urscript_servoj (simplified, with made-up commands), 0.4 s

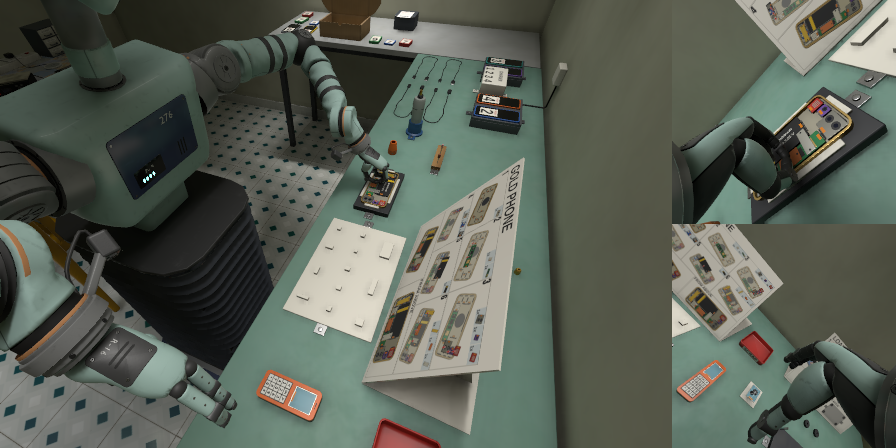R joints 144 108 -124 130 -119 73 -149, 437 -325 268, 0 0 -100, 100 0 0, 81, tips 13 -10 103, 18 89 104, 3 90 105. L joints 30 85 -45 123 52 -62 88, 448 348 16, 0 0 -100, -99 -10 0, 0, tips 14 -33 90, 16 -42 91, 6 -37 58. Torso joints 217. Base. Camera 627 -355 629, -27 62 -74, 93 38 -2
right: servoj([2.5102, 1.8832, -2.1567, 2.2753, -2.0727, 1.2739, -2.5961])
right: rq_move(0)
right: set_thumb([0.013, -0.010, 0.103])
right: set_index([0.018, 0.089, 0.104])
right: set_middle([0.003, 0.090, 0.105])
left: servoj([0.5205, 1.4809, -0.7819, 2.1475, 0.9054, -1.0877, 1.5324])
left: rq_move(255)
left: set_thumb([0.014, -0.033, 0.090])
left: set_index([0.016, -0.042, 0.091])
left: set_middle([0.006, -0.037, 0.058])
set_torso([0.217])
set_base([0.000, 0.000, 0.0000])

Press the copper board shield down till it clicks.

right: servoj([2.5075, 1.8728, -2.1580, 2.2678, -2.0686, 1.2677, -2.5925])
left: servoj([0.5073, 1.4418, -0.7941, 2.1156, 0.8683, -1.0841, 1.5340])
left: set_thumb([0.015, -0.035, 0.090])
left: set_index([0.016, -0.040, 0.090])
left: set_middle([0.005, -0.036, 0.058])
set_base([0.000, 0.000, 0.0002])
